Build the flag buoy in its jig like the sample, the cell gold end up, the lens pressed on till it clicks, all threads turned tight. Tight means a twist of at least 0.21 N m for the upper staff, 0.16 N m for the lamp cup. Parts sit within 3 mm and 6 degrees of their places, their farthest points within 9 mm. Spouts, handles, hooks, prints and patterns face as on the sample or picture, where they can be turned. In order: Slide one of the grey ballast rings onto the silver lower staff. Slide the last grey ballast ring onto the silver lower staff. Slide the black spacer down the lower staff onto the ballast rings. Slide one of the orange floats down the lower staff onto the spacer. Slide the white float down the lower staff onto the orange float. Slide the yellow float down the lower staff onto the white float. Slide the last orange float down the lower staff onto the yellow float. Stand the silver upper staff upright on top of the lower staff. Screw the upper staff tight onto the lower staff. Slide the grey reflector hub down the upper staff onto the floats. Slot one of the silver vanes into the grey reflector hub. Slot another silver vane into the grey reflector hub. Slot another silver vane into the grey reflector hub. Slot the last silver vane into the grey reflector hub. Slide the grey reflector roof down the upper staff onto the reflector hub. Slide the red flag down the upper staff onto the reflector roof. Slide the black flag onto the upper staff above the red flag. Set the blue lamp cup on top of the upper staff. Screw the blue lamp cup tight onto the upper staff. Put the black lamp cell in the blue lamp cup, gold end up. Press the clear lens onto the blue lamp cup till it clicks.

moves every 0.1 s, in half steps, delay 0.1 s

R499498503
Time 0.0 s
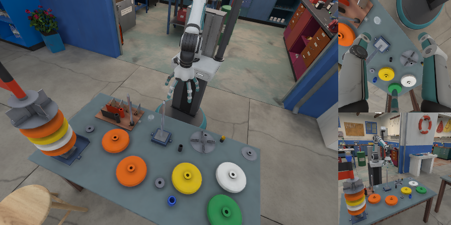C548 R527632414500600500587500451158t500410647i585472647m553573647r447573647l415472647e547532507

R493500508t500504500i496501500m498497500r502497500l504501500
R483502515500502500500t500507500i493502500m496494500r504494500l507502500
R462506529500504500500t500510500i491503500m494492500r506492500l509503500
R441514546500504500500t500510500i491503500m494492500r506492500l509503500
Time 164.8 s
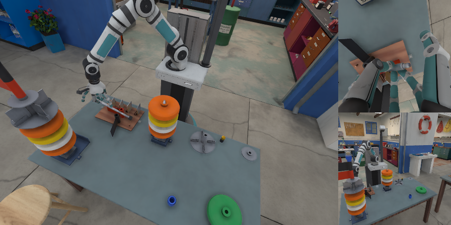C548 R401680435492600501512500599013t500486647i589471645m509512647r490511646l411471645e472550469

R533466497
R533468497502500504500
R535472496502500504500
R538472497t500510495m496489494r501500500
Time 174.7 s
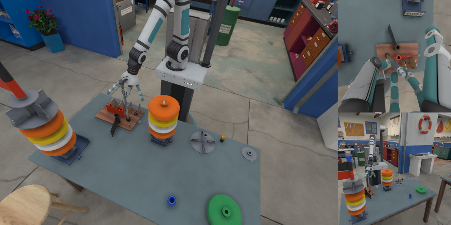C548 R446660430468593483476510597027t500478646i602467638m513518647r488517645l398467638e518530491

Rt500489500i509497493m507509500r492511501l491497492
Ri506498495r495507501l493498494
Ri504499497m503504500r498503501
hold
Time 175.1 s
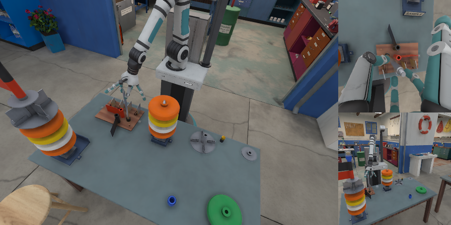C548 R446660430468593483476510597049t500468646i611464631m519526647r481527647l389464630e518529491

R499496503l498499499
R499486503
R500474500
R500462500
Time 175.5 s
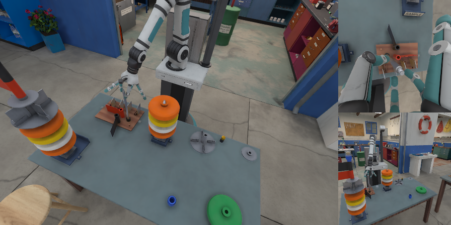C548 R446658430468593483476510597050t500467646i612464630m520527647r481527647l387463629e519529492

R501452502
R499448503
R498448501
R500450500
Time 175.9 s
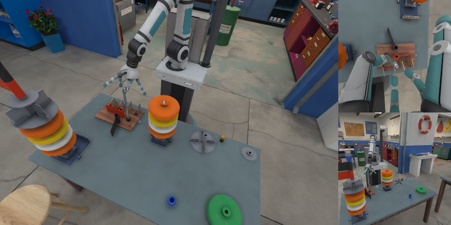C548 R446648430468593482476510597050t500467646i612464630m520527647r481527647l387463629e525529497

R500454500
R498466501
R498478501
R498488501
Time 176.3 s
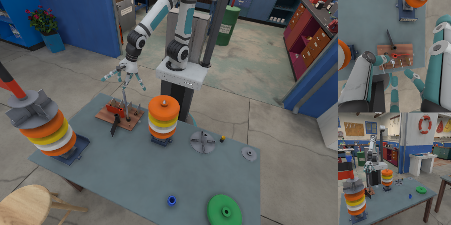C548 R446640430468593483476510597050t500467646i612464630m520527647r481527647l387463629e530530502

hold
R498498501
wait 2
Rt500499500
Rt500492503i497501503m504506503r495506502l504501503
Rt500473506i488504509m515521505r484521505l512504510
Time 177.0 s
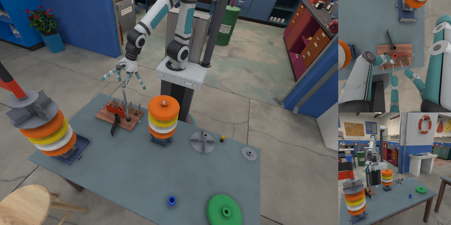C548 R446639430468593483476510597054t500465647i612464630m521528647r480528647l388463630e530530502

Rt500459503i479507514m526536502r474536502l521507514
Rt500456497i478507513m527538497r473538497l522507513
Rt500469494i484505508m519526494l516505508
Rm510513496r491513496l508503504
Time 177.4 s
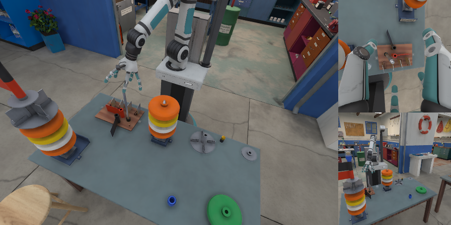C548 R446639430468593483476510597144t500419650i591471644m547565650r453565650l409470644e530530502

Rm504505498
Ri499500501
hold
R500500500499500498500t500508500i496501500m498498500r501498499l503501500
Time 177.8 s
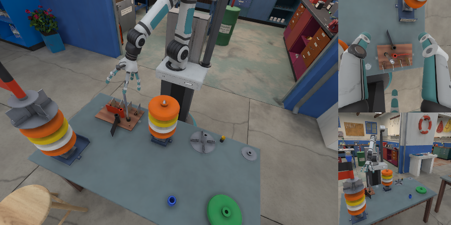C548 R446639430468593483476510597158t500410646i586472646m553573647r448572647l414472647e530530502

R498500501502500495500t500512501i493502500m496495500r503495500l506502500
R496502500504498490500t500512500i491503500m495493500r505493500l508503500
R493502499507498486500t500509500i491503500m494492500r505492500l509503500
R492504497510496483500i490503500m494492500r506492500l510503500
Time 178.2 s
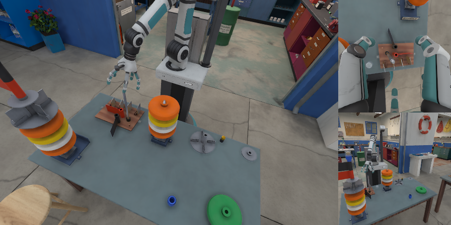C548 R446639430473595484476509597144t500423647i577475647m548566647r452566647l422475647e529530501

R492504497511496480500t500504500i490503500m494492500r506492500l510503500
R493506499511496480500t500504500i490503500m494491500r506492500l510503500
R493504499511496480500t500505500i490504500m493491500r506491500l510503500
R493504499511498480500t500506500i489504500m493491500r506491500l510503500
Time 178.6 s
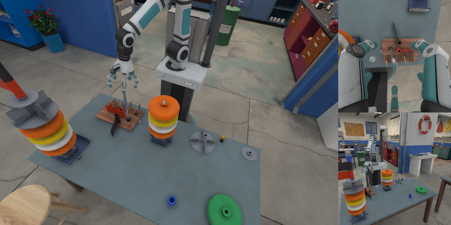C548 R445640430486599492474504596123t500429647i565479647m540556647r459556647l435479647e522529494

R493504499510498483500t500507500i489504500m494491500r506491500l510503500
R495504498507496486500t500508500i489503500m494491500r507491500l510503500
R496502500505498491500t500508500i489503500m493491500r507491500l511504500
R498500501504500494500t500508500i489503500m493491500r507491500l511504500
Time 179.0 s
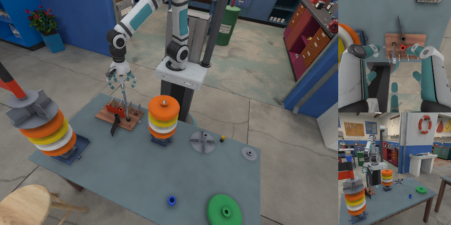C548 R444641429498600498472501596099t500438647i552483647m533545647r467545647l447483647e514530488

Rt500508500i489504500m493491500r507491500l511504500
Rt500509500i489504500m493490500r507491500l511504500
Rt500510500i489504500m493490500r507491500l511503500
Rt500510500i489504500m493490500r507491500l511503500
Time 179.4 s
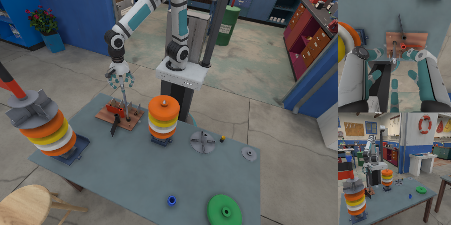C548 R444641429500600500473500596070t500451647i537488647m523532647r476533647l462488647e513530487

Rt500511500i489504500m493491500r507490500l511503500
Rt500511499i494502499r507490499l511504499
Rt500511499i494502499m496495499r504495499l506502499
Rt500511500i496501500m497496500r503496500l505502500
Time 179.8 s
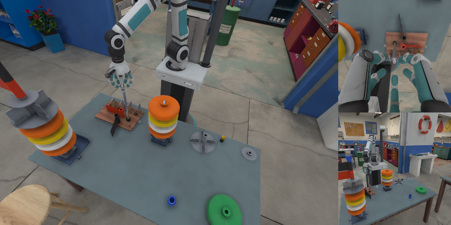C548 R444641429500600500473500596047t500463647i528491647m517524647r484523647l473491647e513530487

Rt500511500m498497500r501498500l503501500
Rt500502499i494502498m496494498r504494498l506502498
Rt500501500i499500500m500499500r500499500l501500500
Rt500502500
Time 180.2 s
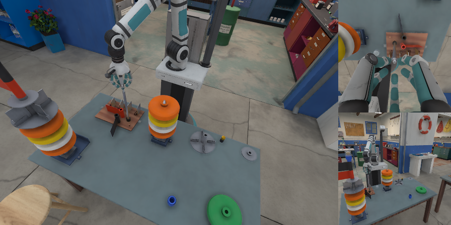C548 R444641429500600500473500596033t500472646i522493646m513519646r487519646l478493646e513530487

Rt500506498i493502497m496495497r504495497l507502497
Rt500500501i501500500m501501500r499501500l499500500
R499504503t500500501
R499514503500498500500
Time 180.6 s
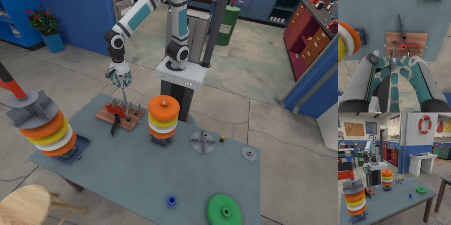C548 R444642429500600500473500596032t500474647i522493646m514519646r486519646l478493646e513530487

R501526502
R501534502
R501536502502500499500
R501536502
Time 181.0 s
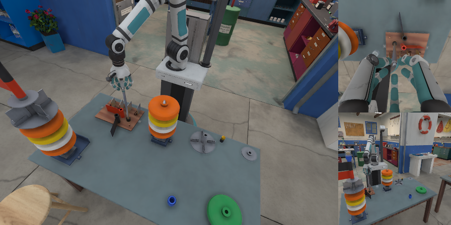C548 R444647429500600500472500596034t500475647i523493646m515520646r485520646l477492646e511531485

R500534500
R500532500
R501532502
R499532503
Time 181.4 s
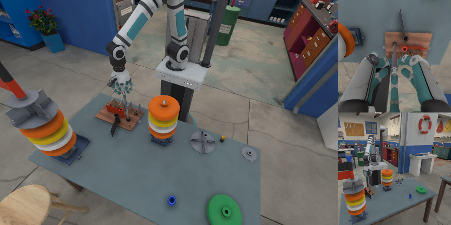C548 R444655429501600501472499596034t500475647i524493646m515520646r485520646l477492646e507532482

R499528503
R501520502
R501512502t500503500i498500500m498498500r501498500l502501500
R501508502t500507500i495502500m496495500r504496500l505502500
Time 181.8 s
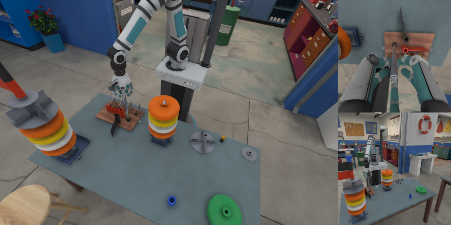C548 R444660429501600501472499596034t500475647i524493646m515520646r485520646l477492646e504533479

Rt500509500i492503500m495493500r506493500l509503500
Rt500510500i490503500m494491500r507491500l510503500
Rt500505500i495501500m497496500r503496500l505501500
Rt500505500i495501500m497495500r503496500l505501500
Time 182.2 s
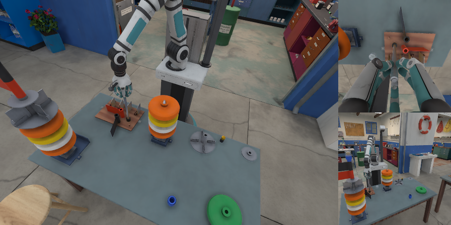C548 R444661429500600501472499596014t500486647i515495647m509512647r491513647l485495647e503533479

Rt500505497i494502496m496494496r504494496l506502496
Rt500519488i476508483m484479482r516478482l525508482
Rt500529477i464512467m477469465r523468465l537512466
R500494500m477469466
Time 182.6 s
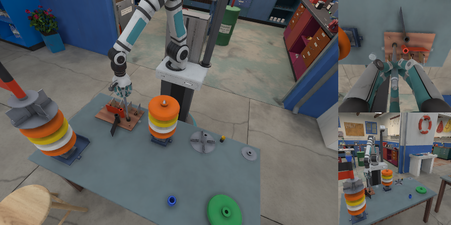C548 R444661429500600501472499596010t500488646i512496645m508511646r492511646l488496646e503533479

R500482500t500527479i466511469m478470467r522469467l535512468
R506466498498498501500t500522484i472509477m481474475r519474475l529510476
R517454493498496501500t500523483i471509476m481474474r519473474l530510475
R535448481500494500500m481473474
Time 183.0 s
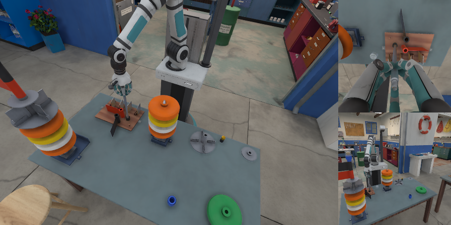C548 R445657429500600500471500596009t500488646i512496645m508510646r492511646l488496645e505532480

R561454464500490500500t500526480i467510471m478470468r522470468l534512469
R580462452500486500500t500529476i464511465m476467462r524467462l538513463
R583468450499484498500t500532473i461512460m475465457r525465457l540513458
R574472454499486498500
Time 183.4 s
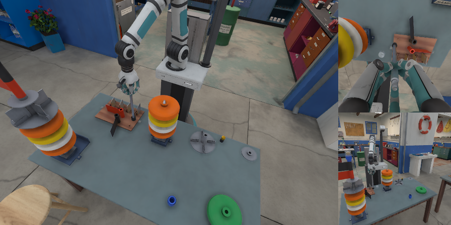C548 R460647419500600500462500592009t500488645i511496645m507510646r493511646l488496645e515530486

R559478465499488498500t500532472i461512459m475465456r526464455l541513457
R541484474499492498500
R524490486499496498500
R512494493t500533472i460512458m474464454r526464454l541514456
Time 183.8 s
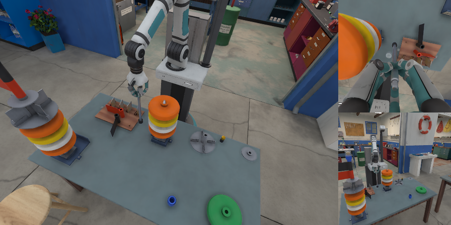C548 R470644413500600500456500590009t500489645i511496645m508510646r493511646l488496645e517530487

R506496498500498500500
hold
hold
hold
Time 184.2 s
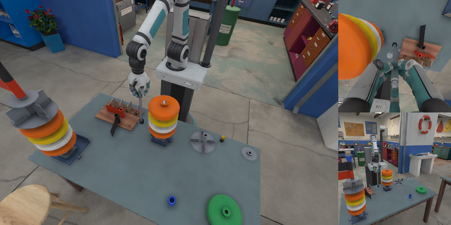C548 R471644412500600500455500589009t500489645i511496645m508510646r493511646l488497645e518530487

R498496501
R498490501e500492500
R501482502e500482500
R501472502e500472500
R499462503e500464500
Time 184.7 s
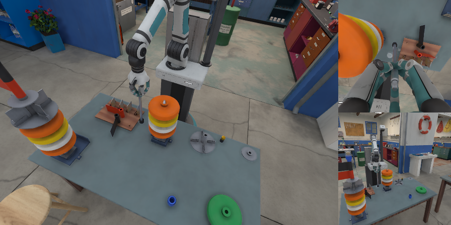C548 R471641412500600500455500589009t500489645i511496645m508510646r493511646l488497645e518528487

R499454503e501458502
R499446503e502456504
R501446502i460512459r526464453e502456504
R499448503e501456502
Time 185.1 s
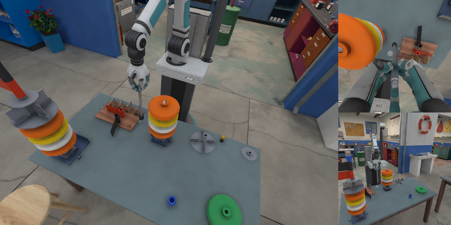C548 R471630412500600500455500589009t500489645i511496645m508510646r493511646l488497645e518517488

R499454503e500456500
R498454501e500456500
R501456502e500458500
R501458502e500458500
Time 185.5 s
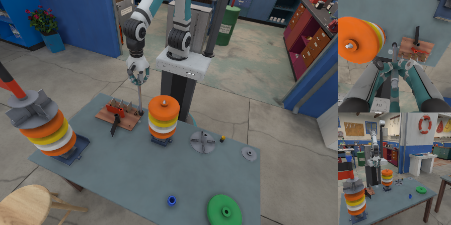C548 R471621412500600500455500589009t500489645i511496645m508510646r493511646l488497645e518510488

R499456503e500458500
R499456503e499458498
R499456503e500458500
R499458503e499458498
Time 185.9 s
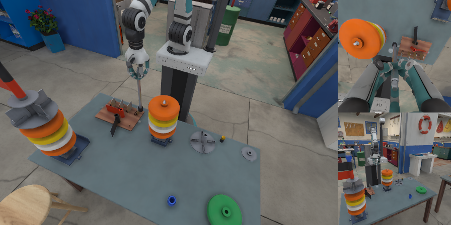C548 R471612412500600500455500589009t500489645i511496645m508510646r493511646l488497645e518501488

R499456503e500458500
R501454502e500458500
R501454502e500458500
R498456501e500458500
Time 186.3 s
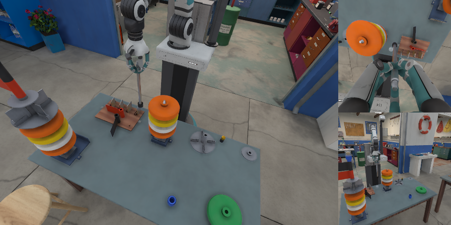C548 R471603412500600500455500589009t500489645i511496645m508510646r493511646l488497645e518492488

R499458503i461512460m474464453r526463453e499458498
R499458503e500458500
R499456503e500458500
R499456503e500458500
